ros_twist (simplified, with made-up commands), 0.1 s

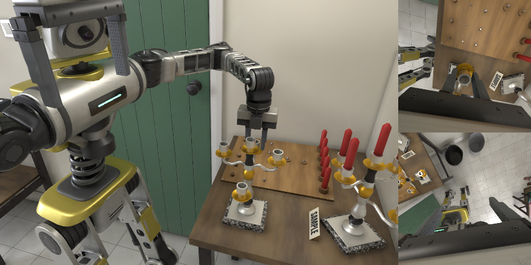R 286 -187 533, 0 0 -100, 0 -100 0, 110. L 379 289 183, 0 0 -100, 99 16 0, 34. Base. Camera 571 -433 648, -41 77 -50, 89 45 -3

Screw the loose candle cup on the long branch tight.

right_twist: {linear: {x: 0.000, y: 0.000, z: 0.000}, angular: {x: 0.00, y: 0.00, z: 0.00}}
right_gripper: {position: 0.110}
left_twist: {linear: {x: 0.001, y: 0.001, z: -0.009}, angular: {x: 0.00, y: 0.00, z: -2.05}}
left_gripper: {position: 0.021}
cmd_vel: {linear: {x: 0.000, y: 0.000}, angular: {z: 0.00}}
